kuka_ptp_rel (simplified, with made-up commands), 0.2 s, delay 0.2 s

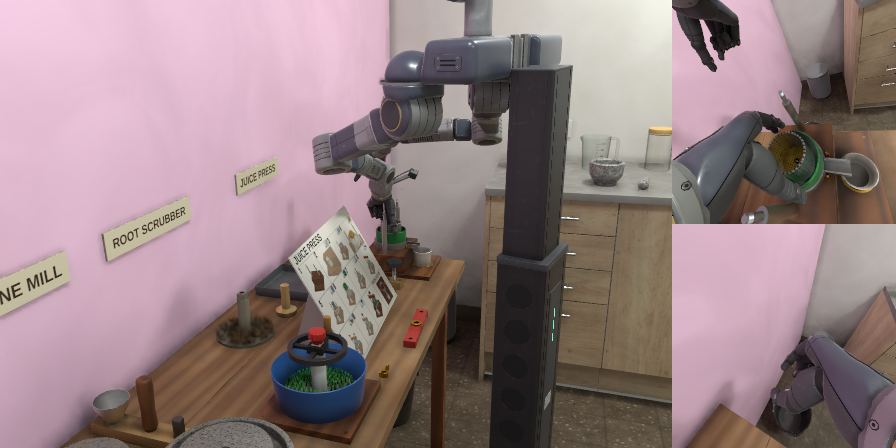R joints 63 63 -91 82 21 -59 112, 622 -396 251, 50 22 -84, 39 -92 0, 18, tips 15 23 124, 15 70 125, 6 43 74, -10 40 66, -22 39 60. L joints -21 66 -99 53 53 -33 52, 421 -272 139, -14 -14 -98, -70 71 0, 96, tips 15 11 123, 24 -105 124, 6 -105 126, -10 -43 56, -22 -42 51. Torso joints 747. Base. Camera -513 1294 725, 56 -77 -30, -81 -58 -4

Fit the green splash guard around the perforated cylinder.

R: GRIP(18.2)
L: PTP_REL {A1 0.10, A2 0.10, A3 0.06, A4 0.26, A5 -0.04, A6 -0.19, A7 0.07}
L: SET_ring({ring_x 0.0, ring_y 1.8, ring_z 1.7})
L: SET_little({little_x 0.8, little_y 1.3, little_z 2.0})
